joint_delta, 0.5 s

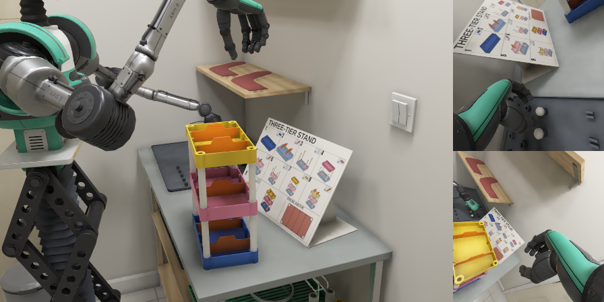R joints 65 51 -19 101 83 -96 -4, 478 -250 576, 12 11 -99, 75 64 16, 29, tips 15 25 124, 21 69 125, 4 69 125, -12 70 122, -28 72 109. L joints 33 50 -48 66 84 -36 -56, 541 366 81, 17 17 -97, -70 71 0, 35, tips 15 -22 124, 24 -72 125, 7 -72 125, -10 -40 66, -21 -40 59. Torso joints 428. Base. Camera 321 -1188 694, 12 93 -34, 99 -14 -4

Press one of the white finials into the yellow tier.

R500500500500500500500501t500500500i500500500m500500500r500500500l500500500 L499451512414531512421501t500500500i500500500m500500500r500500500l500500500
